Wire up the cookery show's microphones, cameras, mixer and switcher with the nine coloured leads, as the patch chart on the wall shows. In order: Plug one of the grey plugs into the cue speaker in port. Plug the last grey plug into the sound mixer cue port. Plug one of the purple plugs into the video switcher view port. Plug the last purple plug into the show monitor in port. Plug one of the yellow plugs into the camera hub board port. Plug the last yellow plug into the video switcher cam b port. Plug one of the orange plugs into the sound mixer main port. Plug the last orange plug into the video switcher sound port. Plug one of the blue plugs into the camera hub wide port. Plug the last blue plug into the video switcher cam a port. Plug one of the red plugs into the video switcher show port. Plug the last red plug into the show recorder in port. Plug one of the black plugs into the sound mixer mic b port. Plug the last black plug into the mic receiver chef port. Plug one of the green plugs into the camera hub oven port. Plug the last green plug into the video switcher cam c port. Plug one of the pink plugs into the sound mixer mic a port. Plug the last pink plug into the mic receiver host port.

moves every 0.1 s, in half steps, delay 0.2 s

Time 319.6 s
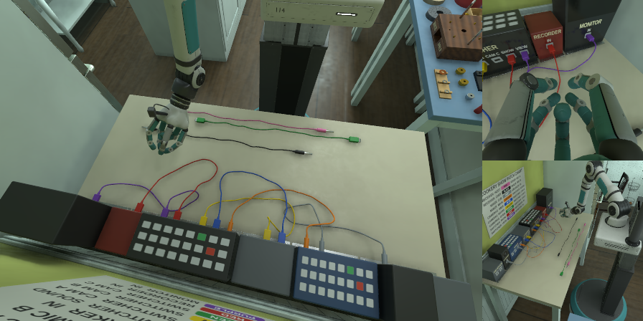C566 R425654331454557433478566572025t500472646i527491647m507510647r512483593l489496646e476521388

hold
hold
R502498508500504500500
R500502512500510500500
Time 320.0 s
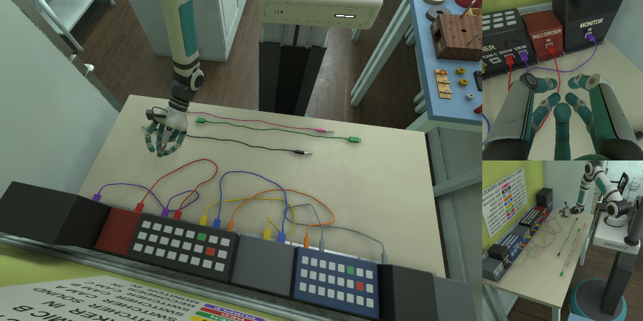C566 R424655330454558433478566572025t500472646i527491647m507510647r512483593l489496646e476521388

R499504519500520500500
R499506528500528500500
R500506534500534500500
R498508538501538502500
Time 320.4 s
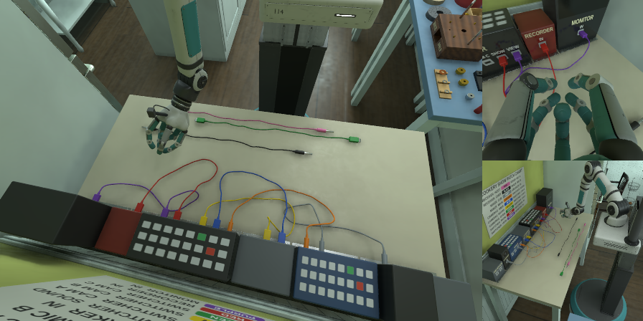C566 R423656334445558439488566574025t500472646i527491647m507510647r512483593l489496646e477521386

R498510538501540502500
R498510538501540502500
R498508538500540500500
R496508539500540500500
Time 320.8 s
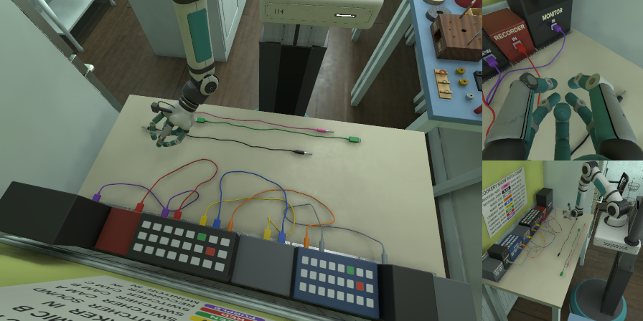C566 R422658342430558457509566575025t500472646i527491647m507510647r512483593l489496646e480522381

R495510537501540502500
R497510536501540502500
R495510537500540500500
R495508537500540500500
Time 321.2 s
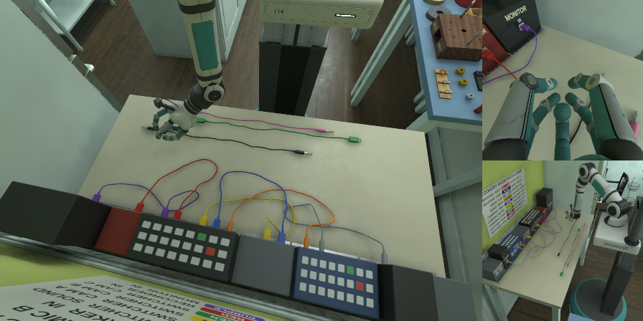C566 R421661351421558479530566569025t500472646i527491647m507510647r512483593l489496646e483524377

R495510537501540502500
R494510535501540502500
R493514533500536500500
R489520529500530500500
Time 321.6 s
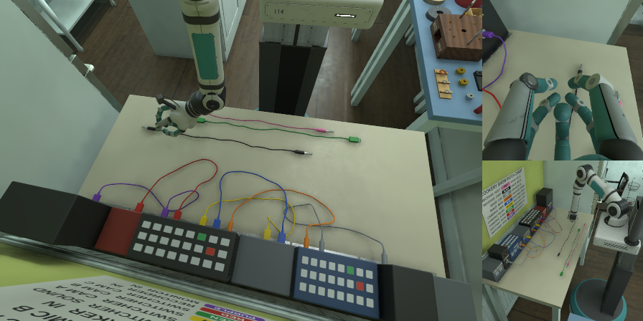C566 R419663360418557506550566555025t500472646i527491647m507510647r512483593l489496646e485528373

R483528523500520500500
R482534517500512500500
R483532511500506500500
R488524507
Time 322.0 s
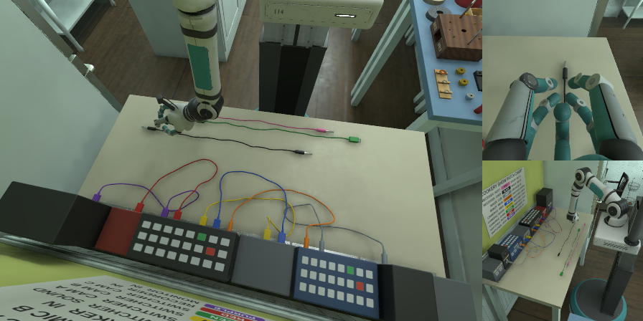C566 R416669364420557516557566548025t500472646i527491647m507510647r512483593l489496646e482534372

R495512503
R498502501
R500498500
hold
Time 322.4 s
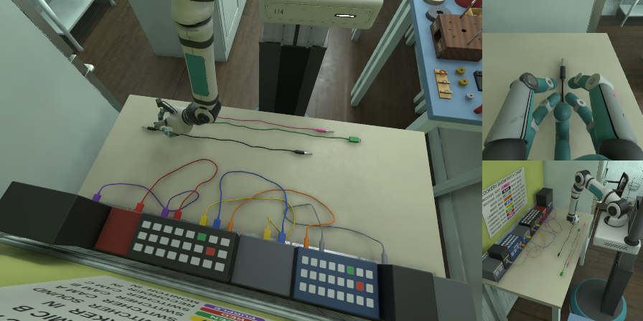C566 R414673365420557517557566548025t500472646i527491647m507510647r512483593l489496646e481538372

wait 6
R490500503
R479502507500502500500
R466506512
R458510514500502500500
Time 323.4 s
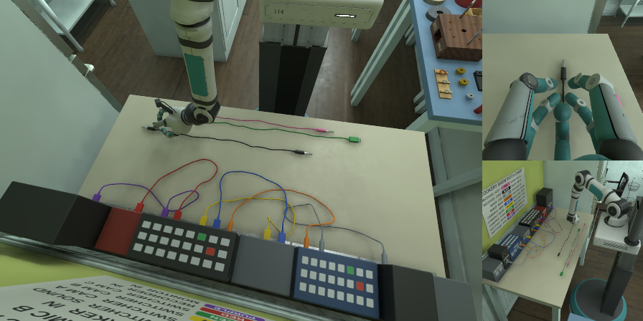C566 R412673365420557517558566548025t500472646i527491647m507510647r512483593l489496646e480538372

R458516511500502500500
R466522509
R481524506
R491522505
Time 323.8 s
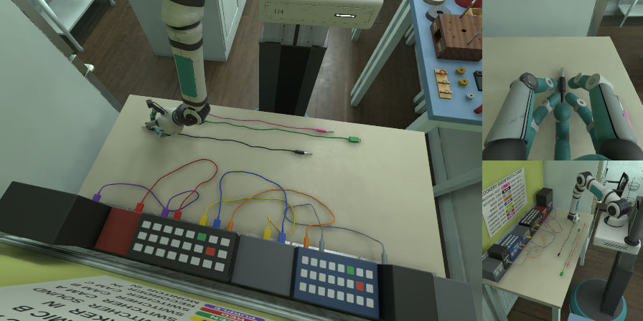C566 R403677367420558518559566547025t500472646i527491647m507510647r512483593l489496646e475543375

R499514503
R500506500
Rm499501500l499500501
R501502502l498500501
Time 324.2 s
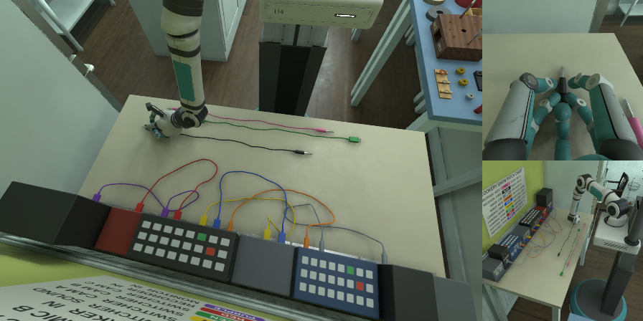C566 R402680368420557518558566547025t500472646i527491647m508509647r512483593l490496646e474547376

Rm497503500l497501502
Rm497504500l495501502
Rm491494494l507504496
Rm490490491l513506491
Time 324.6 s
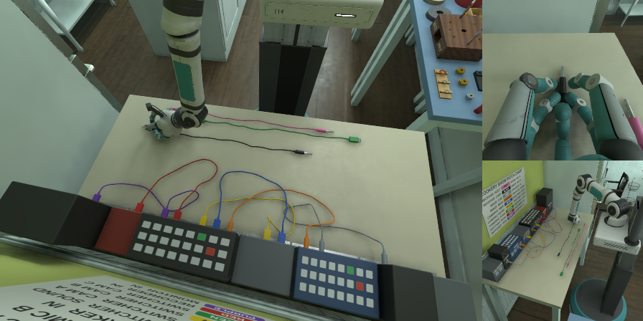C566 R402680368420557518558566547025t500472646i527491647m507509646r512483593l490496646e474547376

Rm492491493
Rl511506493
Rm493494495l510507493
hold
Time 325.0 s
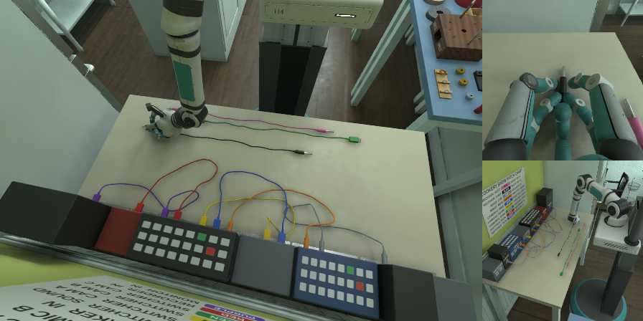C566 R402681368420558518559566547023t500472646i527491647m506507644r512483592l492496645e474547376

hold
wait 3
R501494502
R501486502
R504470500
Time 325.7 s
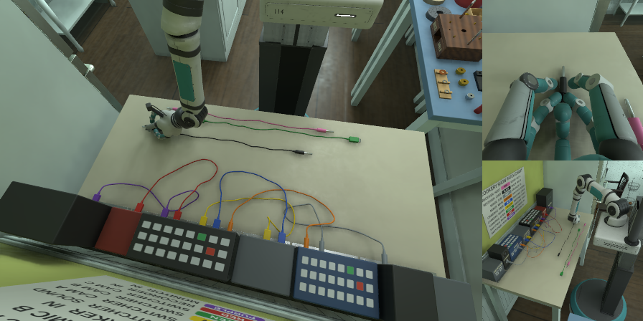C566 R402680368420558518559566547023t500472646i527491647m506507645r512483592l492496645e474546376

R513456495501498502500
R531452485501492502500
R550456475500486500500
R571468463500480500500
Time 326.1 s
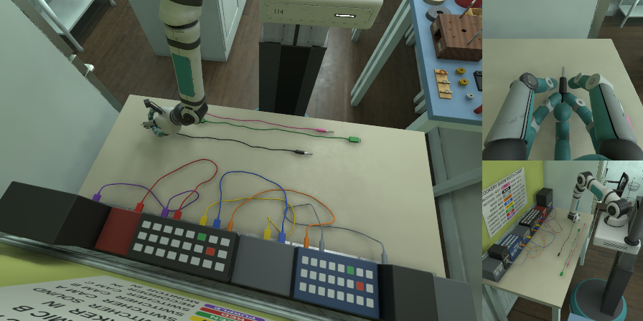C566 R405673366420557516557566549023t500472646i527491647m506507645r512483593l492496645e476539375

R585480456500476500500
R592486452498474501500
R594486451498474501500
R594486451500474500500
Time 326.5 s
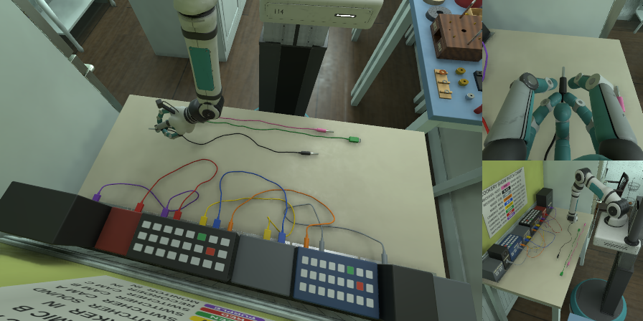C566 R425668355418557500546566559023t500472646i527491647m506507645r512483593l492496645e486532370

R594486451500474500500
R592488452500472500500
R592488452500472500500
R592488452500474500500
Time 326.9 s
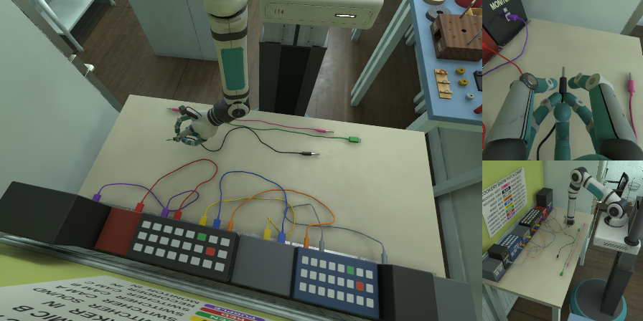C566 R442665345419557486535566566023t500472646i527491647m506507645r512483593l492496645e498528363

R592488452500474500500
R591486450499472498500
R590486453499472498500
R590488453500474500500
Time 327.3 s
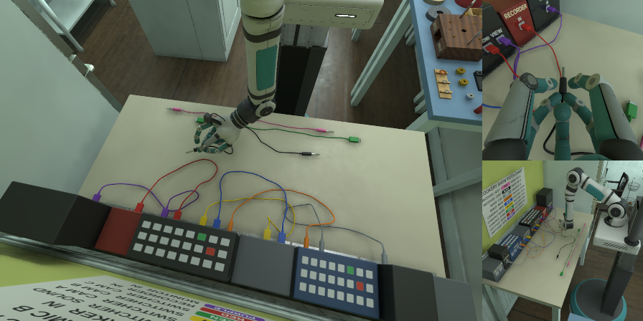C566 R463663333424557470521566572023t500472646i527491647m506507645r512483593l492496645e512525358

R591490450500474500500
R590492448500472500500
R589496451499472498500
R590498453499472498500
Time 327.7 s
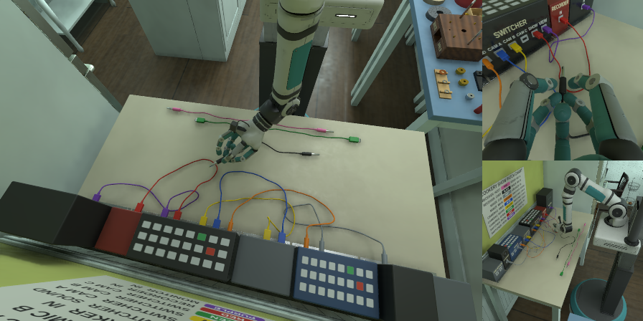C566 R483661322431557456506566575023t500472646i527491647m506507645r512483593l492496645e527523355

R591500450500472500500
R591502450500472500500
R589504451499474498500
R589502451499474498500
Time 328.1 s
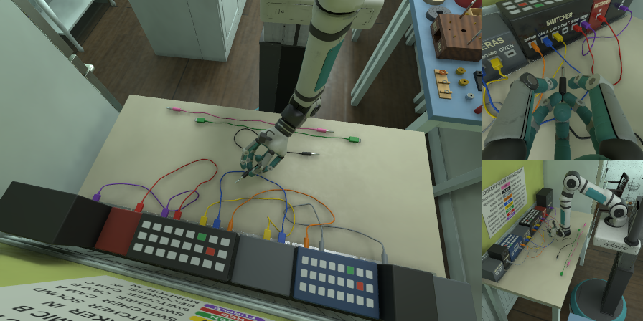C566 R503661310441557443491566575023t500472646i527491647m506507645r512483593l492496645e540524354

R588500449499472498500
R589502451500472500500
R589502451500472500500
R589502451499472498500
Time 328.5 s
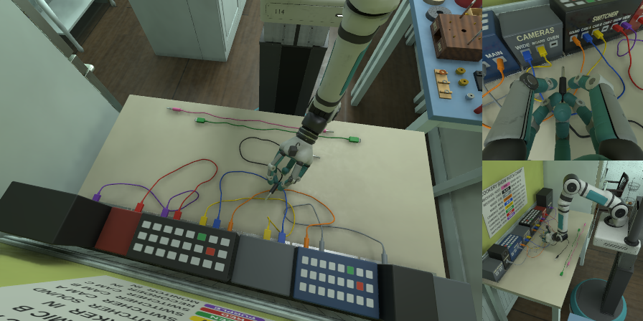C566 R523662299454557432477566571023t500472646i527491647m506507645r512483593l492496645e550525354

R588500449499472498500
R589502451500472500500
R588502449500472500500
R582502450501474497500
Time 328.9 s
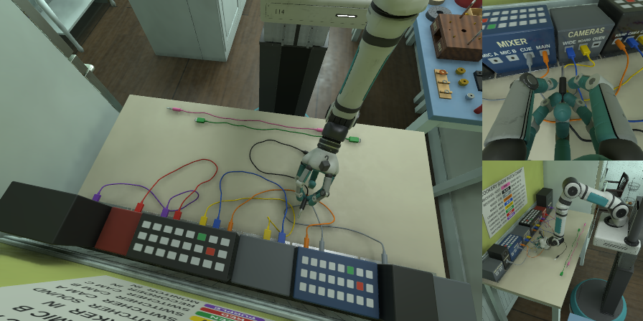C566 R544663287468557424463566565023t500472646i527491647m506507645r512483593l492496645e558527355

R571504454501478497500
R549508460499484498500
R528512464499488498500
R509514470
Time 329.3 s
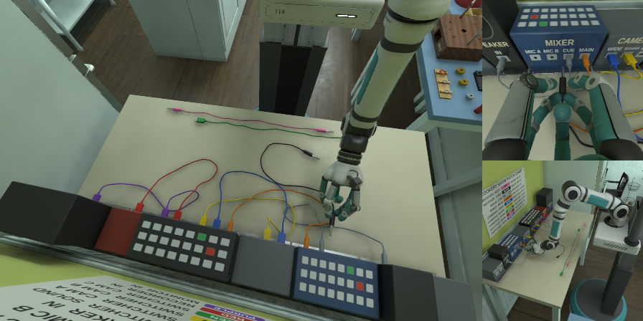C566 R559664277481557420453566559023t500472646i527491647m506507645r512483593l492496645e563530354

R498514476500498500500
R496512484
R495506491
R496500497
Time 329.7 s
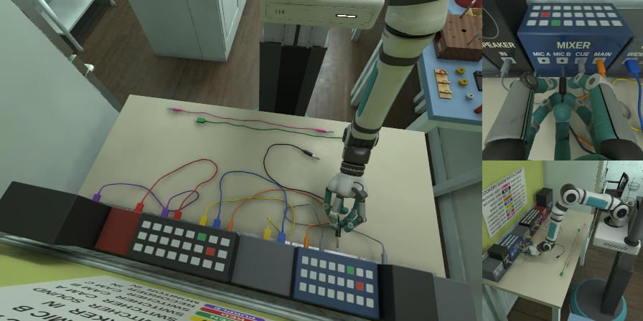C566 R560668271483558420452566558023t500472646i527491647m506507645r512483593l492496645e562535352

hold
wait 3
R495498503
hold
hold
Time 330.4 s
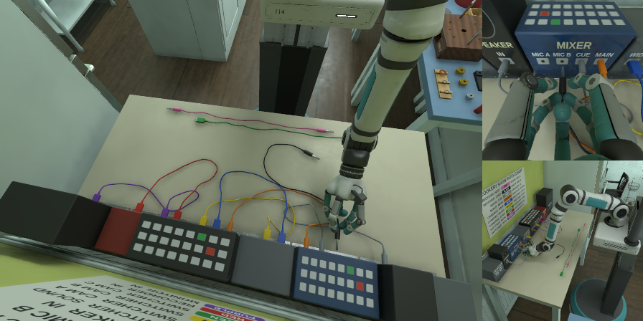C566 R560668270483557420452566557023t500472646i527491647m506507645r512483593l492496645e561536352

hold
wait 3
R499498498497500499500
R500500496
R500502491496500502500
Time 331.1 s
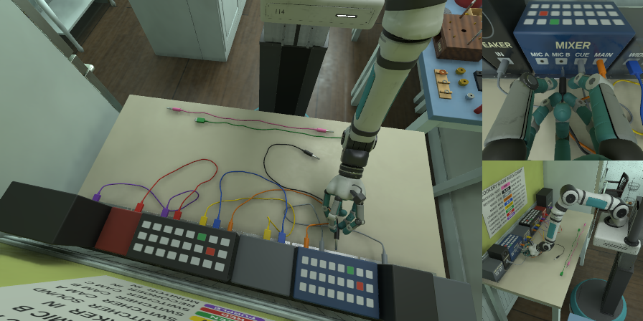C566 R560668270483557419452567557023t500472646i527491647m506507645r512483593l492496645e561536352

R498500488495500503500
R497500486
R498498488497500499500
R496498489
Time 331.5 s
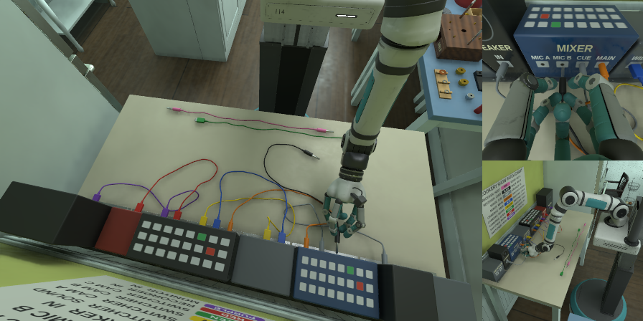C566 R560669267483555418451567555023t500472646i527491647m506507645r512483593l492496645e561538351

R497498490
R497498495
R498496496
hold
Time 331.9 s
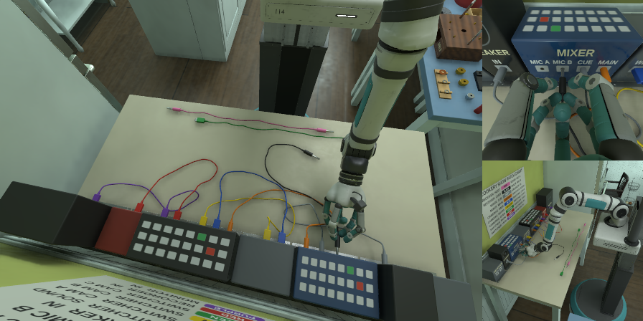C566 R559669264483554418451568555023t500472646i527491647m506507645r512483593l492496645e561539351

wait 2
R497496499
R497496495
R496496489
R495496482
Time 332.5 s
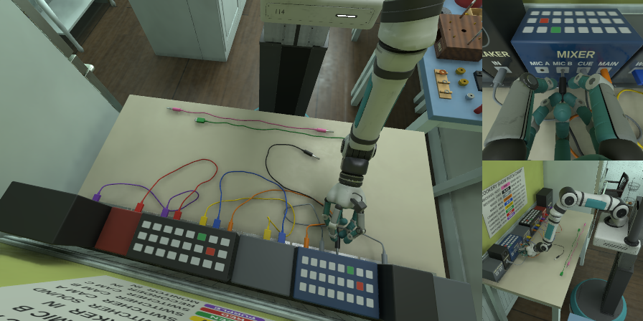C566 R559669264483554418451568555023t500472646i527491647m506507645r512483593l492497645e560539351

R492494477
R491494475
R493492474
R492494473l511503493
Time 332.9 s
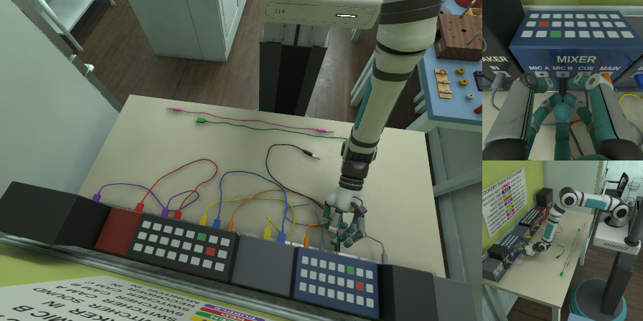C566 R559669261483555418451567555023t500472646i527491647m505509645r512483593l491499645e560540350

R492496473l512503493
R494500481
R495498491l511504493
R497498495
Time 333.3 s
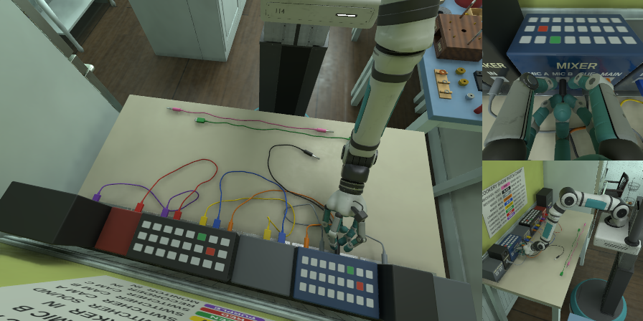C566 R558668258483555418451567555024t500472646i527491647m504509645r512483593l491499645e559541350

R498500501
R499500507
R499500510
R499498510
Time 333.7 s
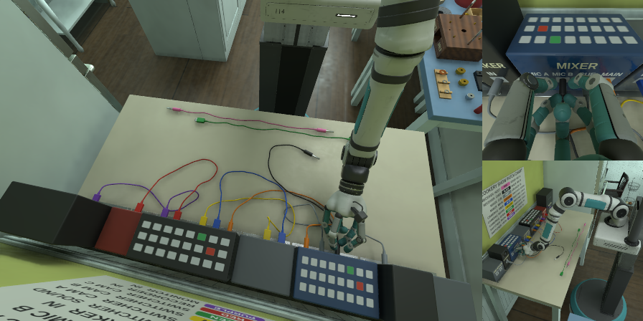C566 R558669259483554418451568555023t500472646i527491647m505508645r512483593l491498645e559541350

R499498510
Rm493494495l509507493
hold
hold
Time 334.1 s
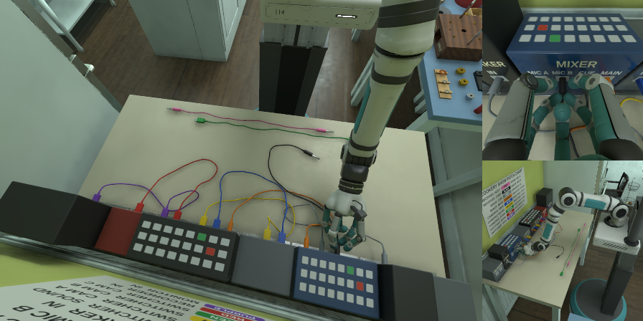C566 R558669259483554418451568555023t500472646i527491647m506507645r512483593l492497644e559541350

Rm504506500l494498500
hold
Rl494498500
Rl496499501
Rm499499501l500500502
Rm497497501l503501501
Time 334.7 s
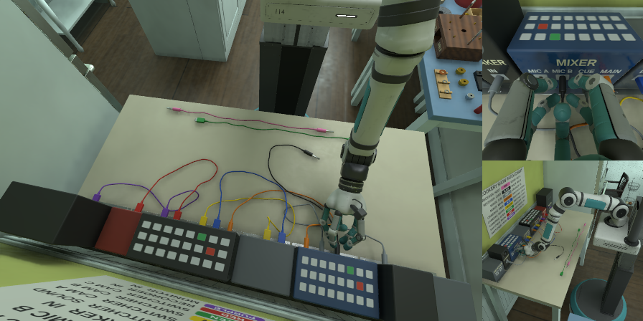C566 R558669260483554418451568555027t500472646i527491647m510512645r512483593l487495644e559541350

Rl503501501
Rl502501501
Rm499499500
hold
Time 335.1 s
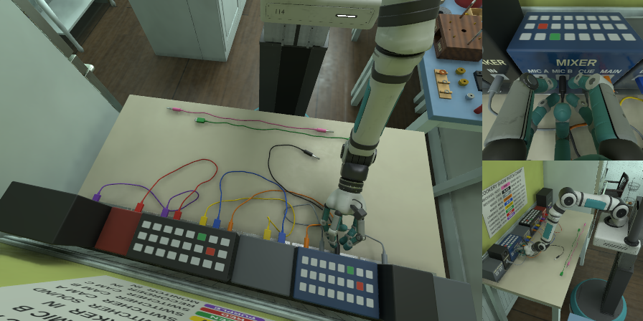C566 R558669260483554418451568555025t500472646i527491647m508510646r512483593l488496646e559541350

hold
R500490504
R500482509
R500472516500504500500
R499466523500508500500
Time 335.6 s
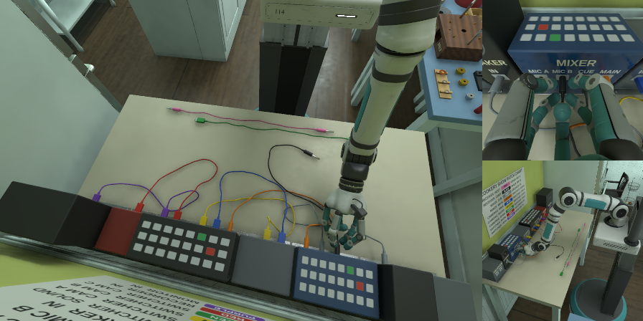C566 R558667260483554418451568555025t500472646i527491647m507510646r512483593l489496647e560539351

R499470532500516500500
R498476542500526500500
R496482548502532499500
R494486551502536499500
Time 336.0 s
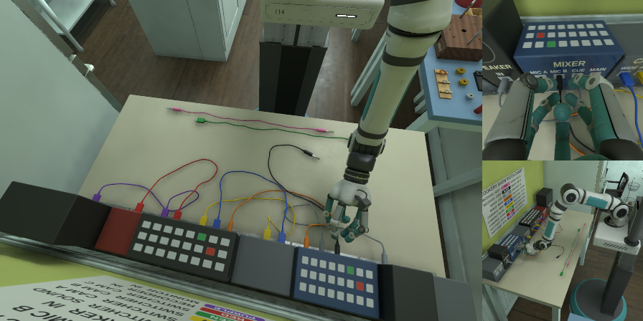C566 R558661267474554420458568560025t500472646i527491647m507510646r512483593l489496647e563533354

R494488551502538499500
R494490551500538500500
R494490551500538500500
R494488551502540499500
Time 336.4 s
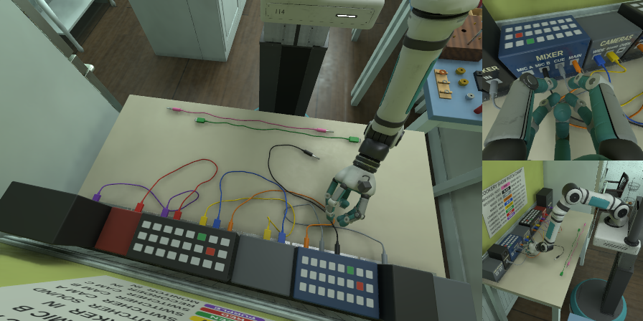C566 R556659279452555432479568570025t500472646i527491647m507510646r512483593l489496647e570530357

R494488551502540499500
R494488551502538499500
R491490550502538499500
R493490549502538499500
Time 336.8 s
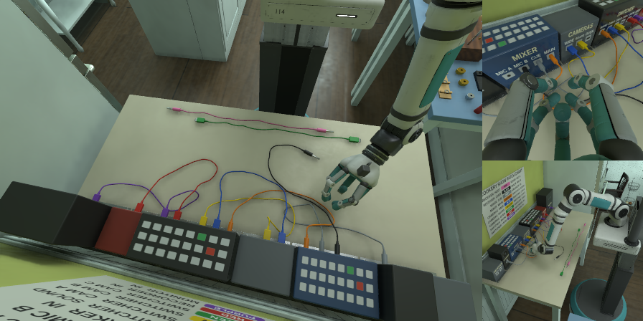C566 R555657289437556446497567574025t500472646i527491647m507510646r512483593l489496647e575529360

R494490547502536499500
R494490540502532499500
R494492531500524500500
R495494521500514500500
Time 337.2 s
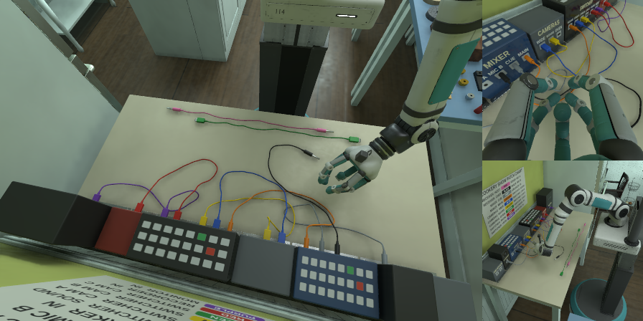C566 R554655299426558465517566573025t500472646i527491647m507510646r512483593l489496647e578528362

R497496511501508502500
hold
R499500503500500500500
hold
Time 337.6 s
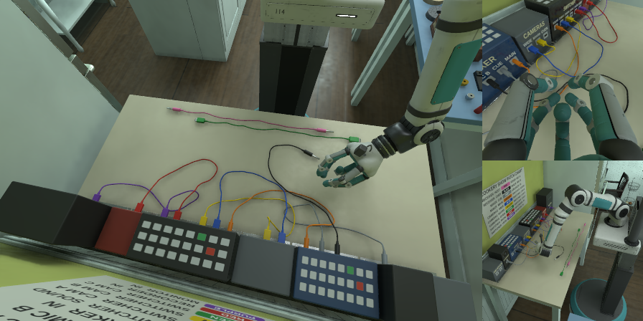C566 R553655302424557470522566572025t500472646i527491647m507510646r512483593l489496647e578528362

hold
B501501500
B505508500
R498498501 B513521500
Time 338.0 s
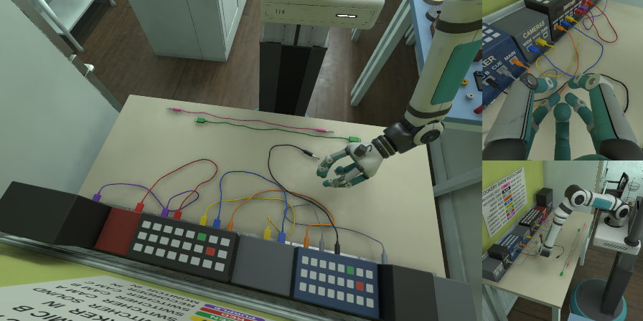C566 R553655302424557470522566572025t500472646i527491647m507510646r512483593l489496647e578528362

B521533500
B526541500
B526541500
B522535500
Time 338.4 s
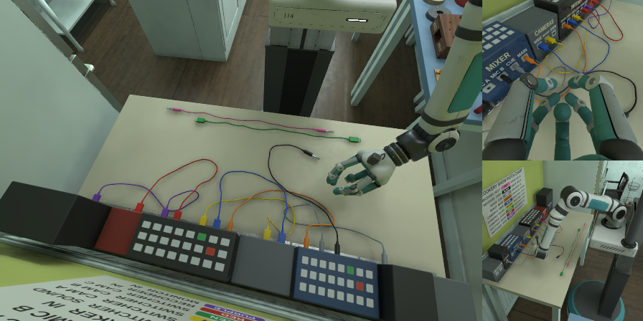C566 R564655291424557470522566572025t500472646i527491647m507510646r512483593l489496647e589528351

B514523500
hold
hold
hold
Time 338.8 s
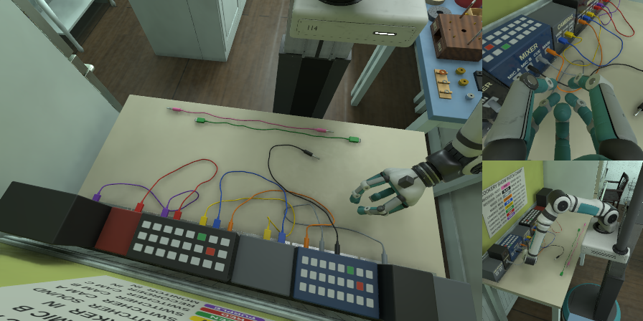C566 R573655282424557470521566572025t500472646i527491647m507510646r512483593l489496647e598528343

hold
hold
hold
hold
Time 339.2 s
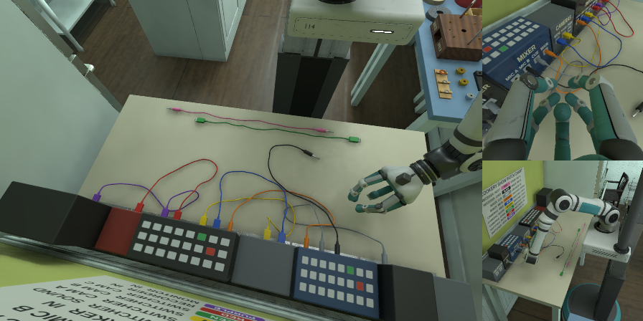C566 R572655283424557470522566572025t500472646i527491647m507510646r512483593l489496647e597528343

hold
R498500508500504500500
R497502515500510500500
R495504528500520500500
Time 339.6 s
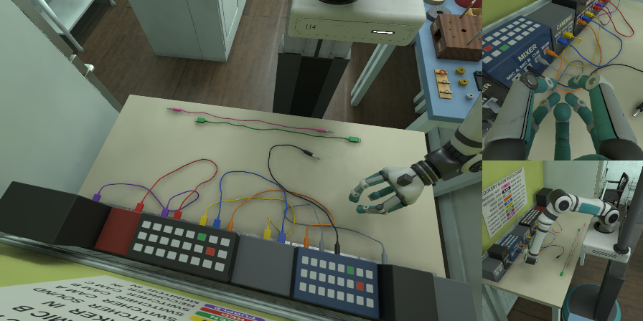C566 R572655283423557471522566571025t500472646i527491647m507510646r512483593l489496647e597528343

R493506538500528500500
R493510545500534500500
R493512549500536500500
R491510550500538500500
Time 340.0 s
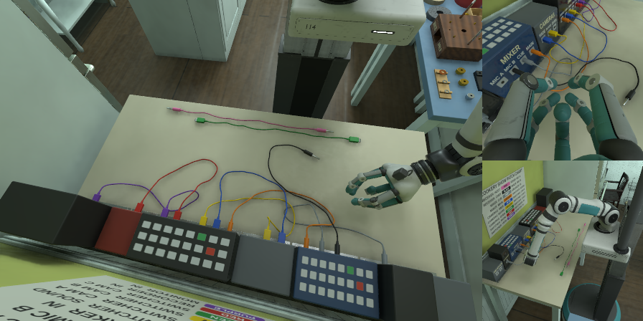C566 R571657291419557486535566566025t500472646i527491647m507510646r512483593l489496647e598531342

R489510551500538500500
R489512551500538500500
R489510551500538500500
R489510551500538500500
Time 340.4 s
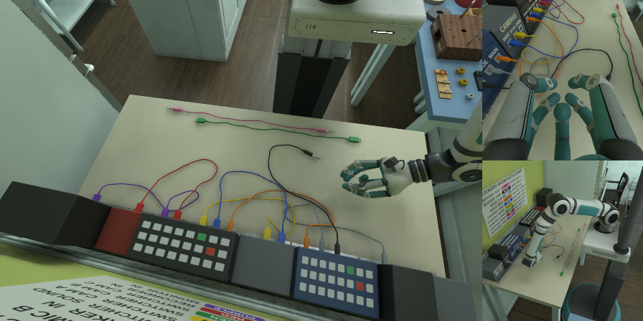C566 R570660302418557508552567553025t500472646i527491647m507510646r512483593l489496647e598534340

R489510551499538498500
R489510551502540499500
R488512550502538499500
R487518546500534500500
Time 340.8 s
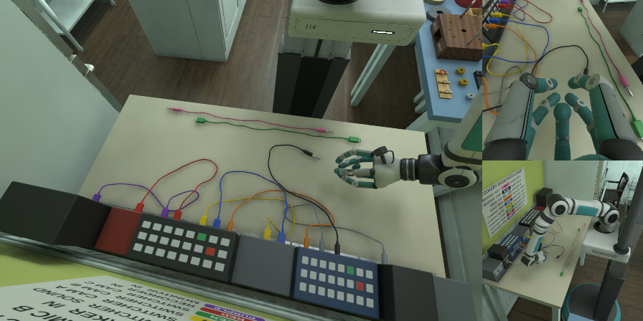C566 R568663315425557534567566534025t500472646i527491647m507510646r512483593l489496647e594536338

R485522543500528500500
R483528535500520500500
R482534526500512500500
R485532518
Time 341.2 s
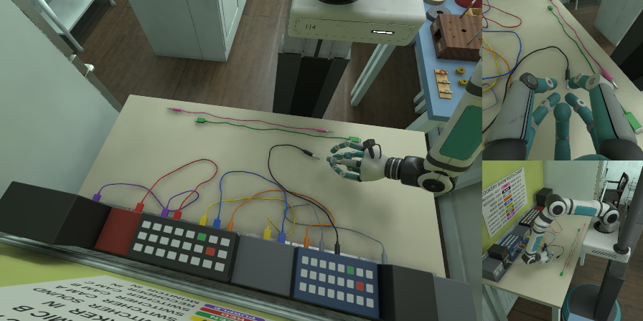C566 R565667323432557546571567522025t500472646i527491647m507510646r512483593l489496647e591540335

R488524511
R492512507
hold
hold
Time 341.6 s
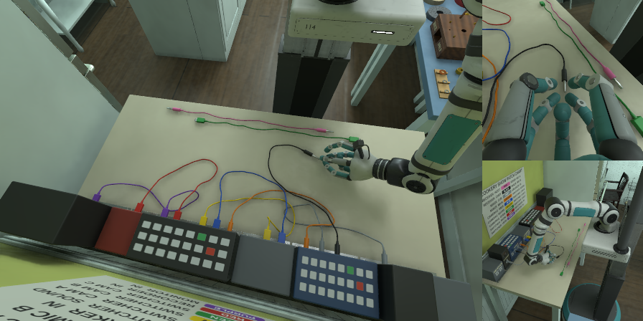C566 R563673325433557548572567521025t500472646i527491647m507510646r512483593l489496647e590544334

hold
R499490503
R499480503
R496470502499494498500
R495466498499488498500
